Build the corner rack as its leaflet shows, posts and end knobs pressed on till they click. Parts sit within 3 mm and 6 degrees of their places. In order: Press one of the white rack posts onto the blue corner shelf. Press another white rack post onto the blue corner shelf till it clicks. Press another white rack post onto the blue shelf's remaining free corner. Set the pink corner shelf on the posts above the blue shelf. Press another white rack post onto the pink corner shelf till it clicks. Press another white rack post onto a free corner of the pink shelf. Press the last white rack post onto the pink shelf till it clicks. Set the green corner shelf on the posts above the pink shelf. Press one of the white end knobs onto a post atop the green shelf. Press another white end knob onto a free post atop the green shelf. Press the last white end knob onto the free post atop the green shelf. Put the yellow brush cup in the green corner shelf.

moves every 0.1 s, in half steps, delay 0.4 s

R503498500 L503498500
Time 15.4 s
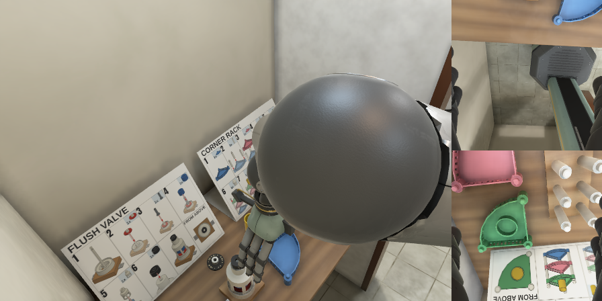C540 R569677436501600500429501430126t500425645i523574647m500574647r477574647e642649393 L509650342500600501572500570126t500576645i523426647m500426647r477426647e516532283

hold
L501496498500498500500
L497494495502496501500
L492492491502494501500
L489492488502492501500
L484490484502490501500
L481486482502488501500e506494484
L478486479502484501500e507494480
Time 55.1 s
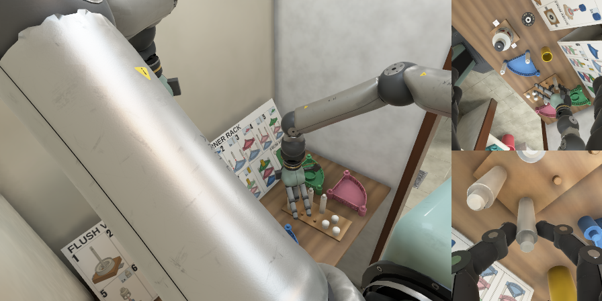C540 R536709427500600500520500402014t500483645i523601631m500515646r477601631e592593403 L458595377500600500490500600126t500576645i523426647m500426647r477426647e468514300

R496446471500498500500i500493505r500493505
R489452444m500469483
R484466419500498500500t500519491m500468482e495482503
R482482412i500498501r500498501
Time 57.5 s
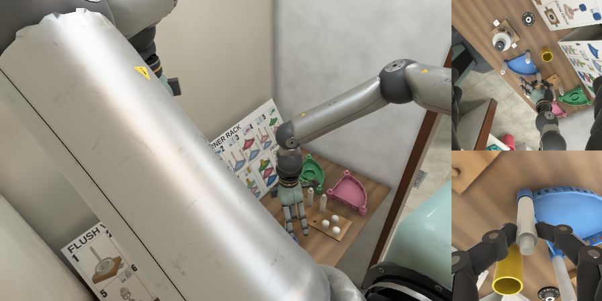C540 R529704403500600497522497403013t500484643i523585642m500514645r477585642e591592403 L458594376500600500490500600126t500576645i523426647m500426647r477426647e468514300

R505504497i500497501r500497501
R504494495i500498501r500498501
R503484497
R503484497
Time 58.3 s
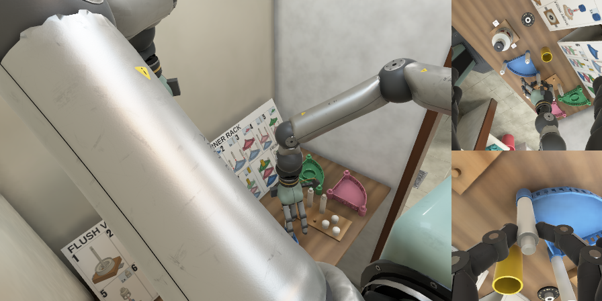C540 R529702403501600496522496403013t500484643i523578645m500515645r477578645e592591404 L458595377501600500490500600126t500576645i523426647m500426647r477426647e468514300

R500506500
R501510498t500522490m500465480
R503506497t500508497m500487495
R503502497t500499500m500500501
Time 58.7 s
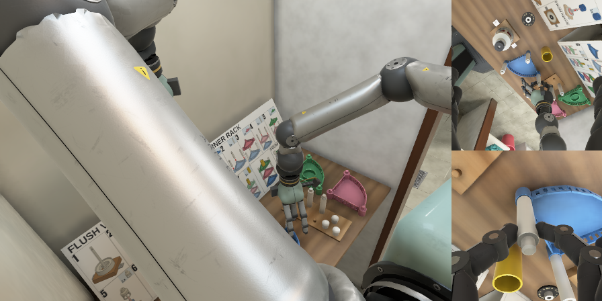C540 R530702403501600497522496403013t500484643i523578645m500515645r477578645e592591404 L458594376500600500490500600126t500576645i523426647m500426647r477426647e468514300

Rm500501500
hold
R501500498t500500499m500500499
Rt500498500m500502500
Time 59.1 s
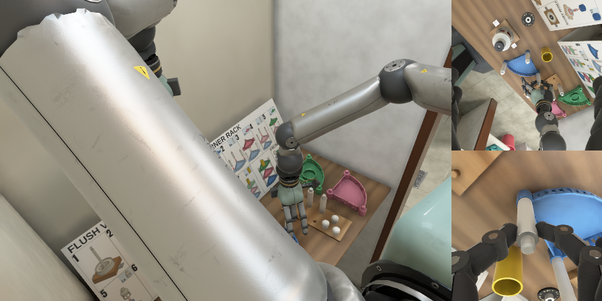C540 R529704403501600496522496403015t500483643i523578645m500516646r477578645e591592403 L458595377500600500490500600126t500576645i523426647m500426647r477426647e468514300

Rm500502500
Rt500498500
Ri500503499m500502500r500503499
Rt500497501i500513493m500503500r500513493
R501490498t500493502i500514492m500507501r500514492
R501482498t500489502i500514492m500510501r500514492
R506474500t500487501i500513491m500512501r500513491
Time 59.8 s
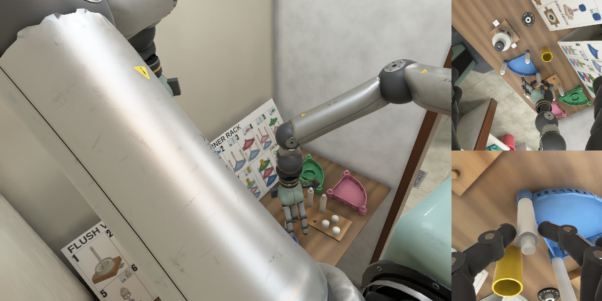C540 R529704403501600496522496403021t500480643i523579645m500519646r477579645e591592403 L458595377500600500490500600126t500576645i523426647m500426647r477426647e468514300

R509468502t500486500i500510492m500512500r500510492
R521468510500498500500t500487500i500507494m500512500r500507494
R537476515500494500500t500487500m500512500
R550482524500490500500t500487500m500512500e537480512
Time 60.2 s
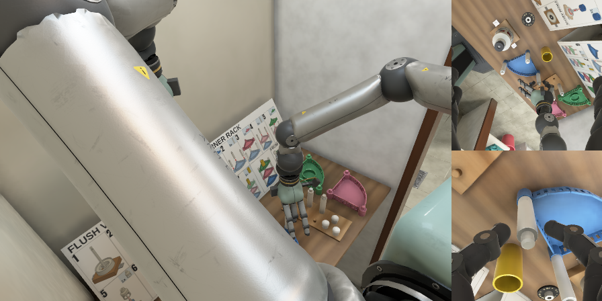C540 R530701403501600496522496403039t500471645i523596635m500528647r477596635e593590404 L458595377500600500490500600126t500576645i523426647m500426647r477426647e468514300

R559486529503488500500t500487500i500504497m500512500r500504497e542480512
R564490530503486500500t500487500m500512500e546484510
R562494531500484500500t500487500i500502498m500512500r500502498e549488507
R562496531500484500500t500487500m500512500e547488506
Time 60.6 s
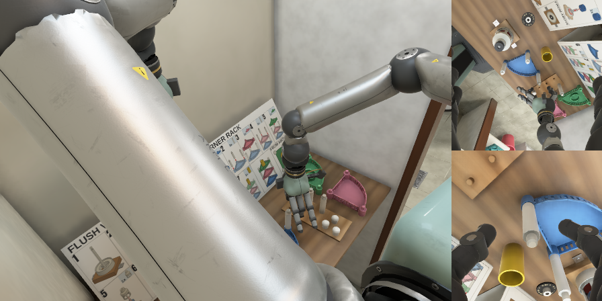C540 R537696407501600497526497404068t500457645i523600631m500542647r477600631e600585407 L458595376501600500490500600126t500576645i523426647m500426647r477426647e468514300

R564498530502484501500t500487500m500512500e549488504
R562498531502482501500t500488500m500512500e548488501
R564500533502482501500t500487499m500511499
R562500531501484498500t500490500m500510499
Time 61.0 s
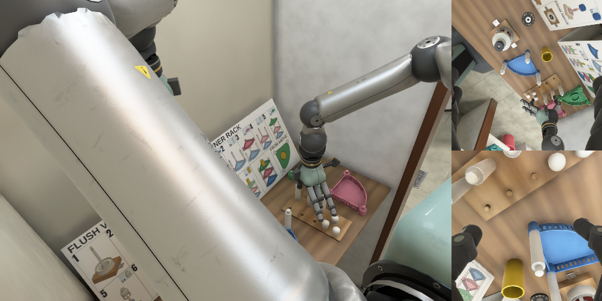C540 R551694414501600498537497407097t500443645i523603629m500557647r477603629e612582409 L458595377500600500490500600126t500576645i523426647m500426647r477426647e468514300

R562500529501484498500t500493500
R561502530502484501500t500496500m500503500
R561508530502484501500
R561512530503484500500
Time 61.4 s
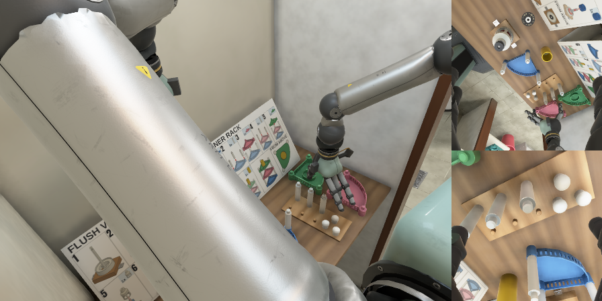C540 R564695421501600498549498413125t500428645i523603629m500571646r477603629e623579409 L458595377500600500490500600126t500576645i523426647m500426647r477426647e468514300

R559514529502484501500
R558522528500484500500
R553528527502484501500e521520494
R546536520503486500500e512524495
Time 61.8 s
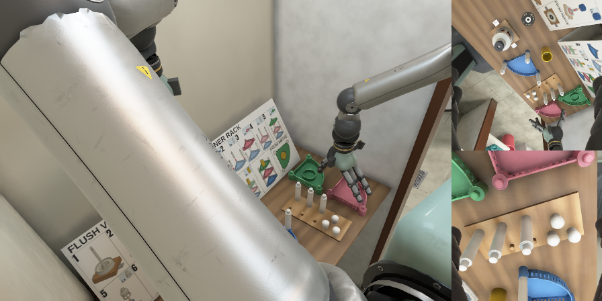C540 R578696429500600500560499420126t500424645i523603629m500574646r477603629e633579408 L458595377500600500490500600126t500576645i523426647m500426647r477426647e468514300

R534542515503490500500e500528497
R522542511502492501500e490526499
R513536503500496500500
R506526500
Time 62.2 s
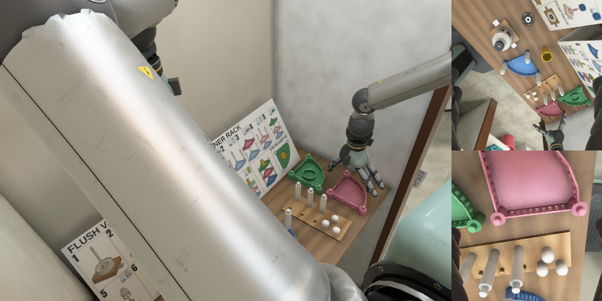C540 R590703435500600500569500427126t500424645i523603629m500574646r477603629e638582406 L458595377500600500490500600126t500576645i523426647m500426647r477426647e468514300

R501516498
R500504497
hold
R500498497
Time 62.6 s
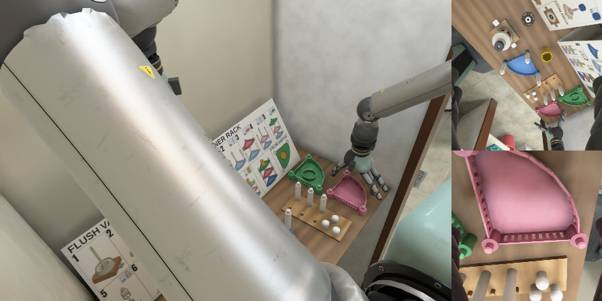C540 R593712437500600500571500430126t500424645i523603629m500574646r477603629e637586406 L458595377500600500490500600126t500576645i523426647m500426647r477426647e468514300

hold
R500500497
R498510496
R498524496
R498534496
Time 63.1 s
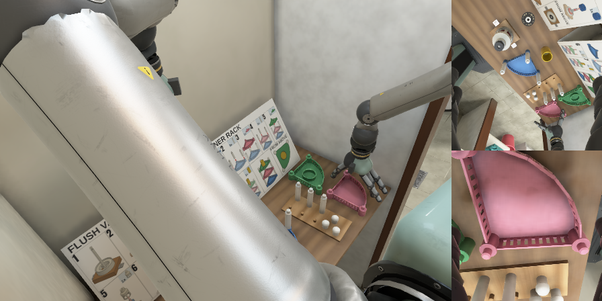C540 R593713437500600500571500430126t500424645i523603629m500574646r477603629e636587406 L458595377500600500490500600126t500576645i523426647m500426647r477426647e468514300

R500538497
R500530497
R500520497
hold
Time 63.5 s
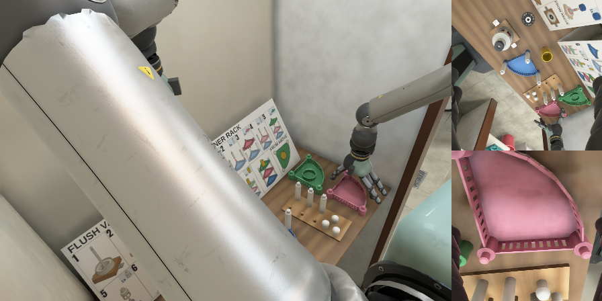C540 R593717437500600500571500430126t500424645i523603629m500574646r477603629e634590406 L458595377500600500490500600126t500576645i523426647m500426647r477426647e468514300

R500500497
Rt500502500m500498500
Rt500505500m500494500
Rt500508500m500491500
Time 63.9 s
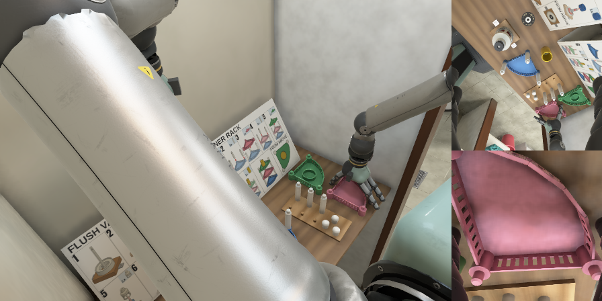C540 R593723437500600500571500430126t500424645i523603629m500574646r477603629e632594405 L458595377500600500490500600126t500576645i523426647m500426647r477426647e468514300

Rt500510500m500495500
Rt500504500m500495500
Rt500498500m500498500
Rt500506503i500497503m500481504r500497503
Rt500520504i500494505m500465502r500494505
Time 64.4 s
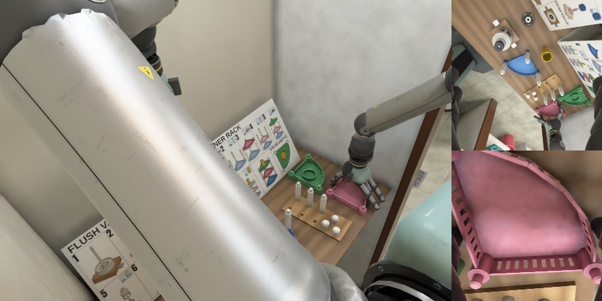C540 R593723437500600500571500430119t500430645i523603629m500567647r477603629e632594405 L458595377500600500490500600126t500576645i523426647m500426647r477426647e468514300

R500494497t500530504i500494505m500455500r500494505
R500480497i500494505r500494505
R500460497t500530503i500494505m500456498r500494505
R497430495i500494505m500455498r500494505
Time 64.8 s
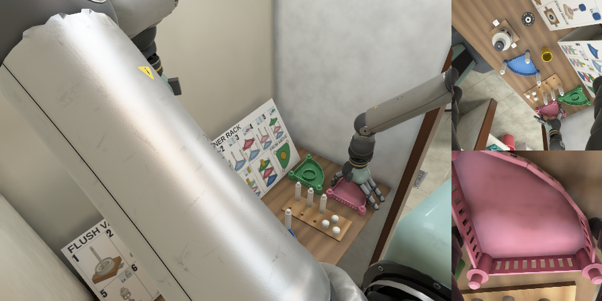C540 R593723437500600500571500430114t500431646i523602630m500563647r477602630e632594405 L458595377500600500490500600126t500576645i523426647m500426647r477426647e468514300

R492406491500502500500t500529502i500493505r500493505
R477398478500504500500
R460406464500506500500
R442422451500506500500i500498501r500498501e488466508
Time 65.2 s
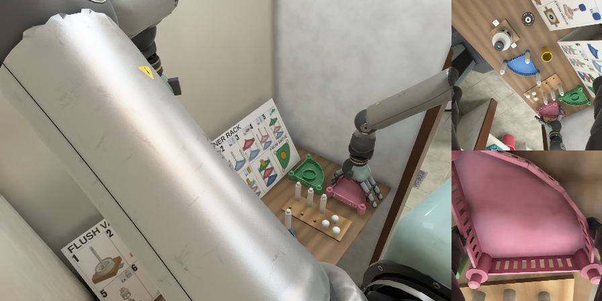C540 R593717437500600500571500430111t500434646i523595636m500563647r477595636e636588406 L458595377500600500490500600126t500576645i523426647m500426647r477426647e468514300

R427440441498506499500e467474511
R420458433498506499500t500528503i500497501m500456498r500497501e453490513
R416470432500506500500t500527503i500496502r500496502e442494514
R417480431500506500500i500496502m500457499r500496502e432502513
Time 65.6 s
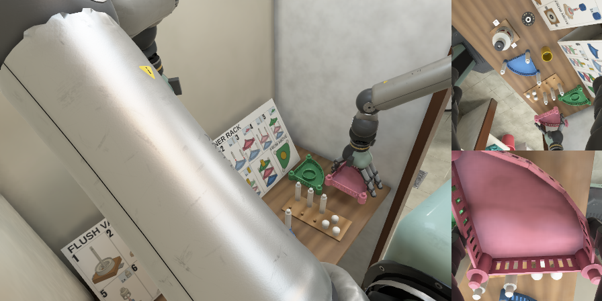C540 R587697431499600501569501427111t500434646i523589640m500563647r477589640e640579406 L458594377500600500490500600126t500576645i523426647m500426647r477426647e468514300

R417484431500506500500i500495503r500495503
R416486429498506499500
R416488429497506500500t500528503i500496502m500455498r500496502
R416488426499504502500
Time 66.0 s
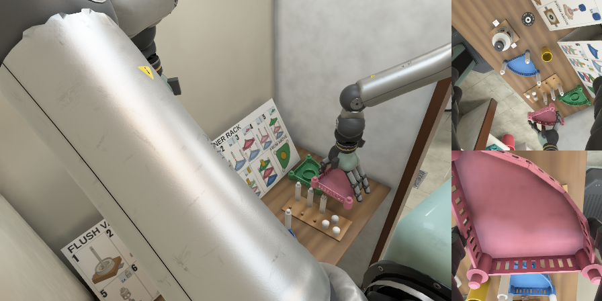C540 R569689417500600501565501424111t500434646i523585642m500563647r477585642e629577408 L458595377500600500490500600126t500576645i523426647m500426647r477426647e469515300

R416488429500504500500
R417492431500506500500e405506488
R417496431500506500500
R420500433
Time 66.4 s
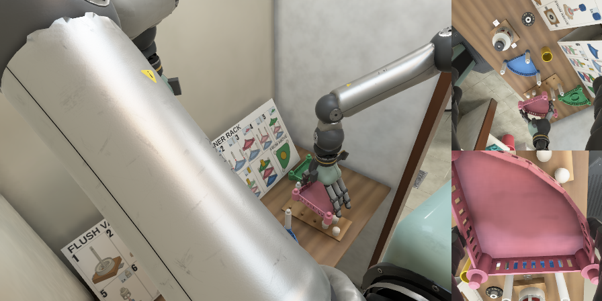C540 R550686402500600500562500421111t500434646i523580644m500563647r477580644e612579409 L458595377500600500490500600126t500576645i523426647m500426647r477426647e469514300

R428508440500502500500
R453516460
R477518478
R494510492
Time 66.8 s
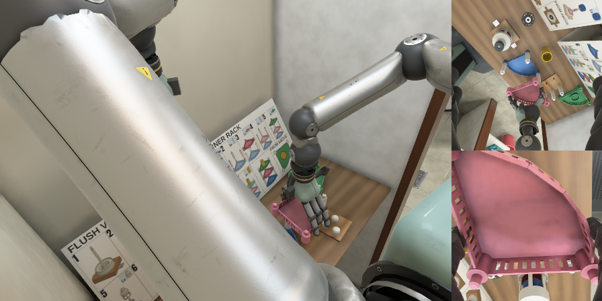C540 R531685387500600500559500419111t500434646i523579645m500563647r477579645e592581405 L458595377500600500491500600126t500576645i523426647m500426647r477426647e468514300

hold
R503498500
hold
hold
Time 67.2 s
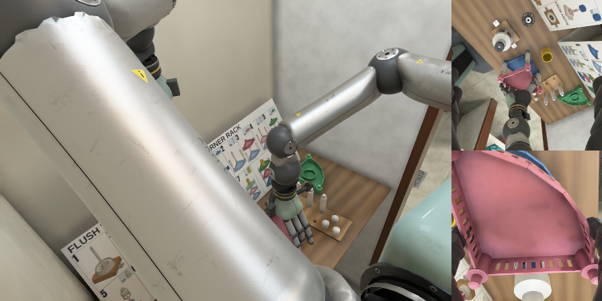C540 R522689379501600500558500419111t500434646i523579645m500563647r477579645e583585402 L458595376501600500490500600126t500576645i523426647m500426647r477426647e468514300

R501502498502500501500
R503506500502498501500
R504508501
R503510503500498500500
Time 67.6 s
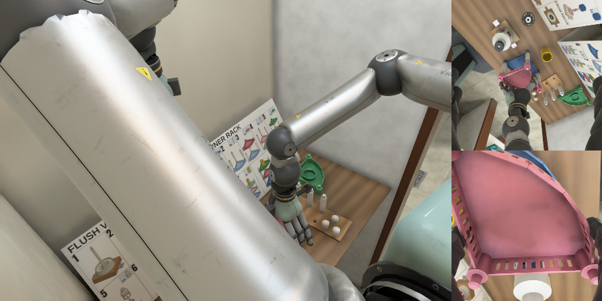C540 R522689380500600500558500419111t500434646i523579645m500563647r477579645e583585402 L458595377500600500490500600126t500576645i523426647m500426647r477426647e468514300

R502512501
R501514498
R503514497
R503512497
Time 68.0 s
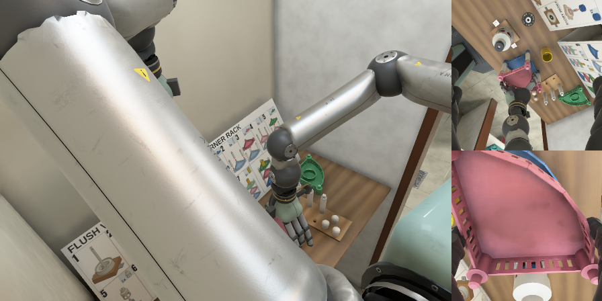C540 R522691380500600501559500419111t500434646i523579645m500563647r477579645e584586402 L458595376500600500490500600126t500576645i523426647m500426647r477426647e468514300

R501512498
R501510498
hold
R501502498
